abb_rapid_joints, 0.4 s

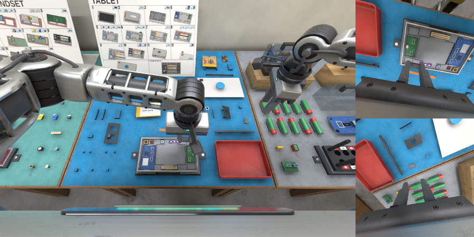R joints 92 60 -111 106 -94 72 -33, 419 -290 112, 0 0 -100, 98 -19 0, 32. L joints 69 11 -98 104 67 -83 93, 320 -25 59, 0 0 -100, 3 100 0, 23. Torso joints 463. Base. Head 0 58. Camera 109 0 519, 53 0 -85, 0 -100 0
T_ROB_R: MoveAbsJ [91.9,60.2,-110.5,105.6,-94.4,71.7,-33.2], vmax, fine, tool0;
T_ROB_R: g_MoveTo 32.1;
T_ROB_L: MoveAbsJ [69.4,11.4,-98.1,103.6,67.1,-83.4,93.3], vmax, fine, tool0;
T_ROB_L: g_MoveTo 23.0;
Set_torso [463.1];
Set_base [0.0,0.0,0.0];
Set_head [0.0,58.1];

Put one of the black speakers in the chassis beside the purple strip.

T_ROB_R: MoveAbsJ [91.9,60.3,-110.5,105.5,-94.4,71.6,-33.2], vmax, fine, tool0;
T_ROB_L: MoveAbsJ [67.7,7.7,-98.3,98.3,66.0,-82.3,93.7], vmax, fine, tool0;
T_ROB_L: g_MoveTo 18.2;
Set_base [0.0,0.1,0.0];
Set_head [0.0,57.9];
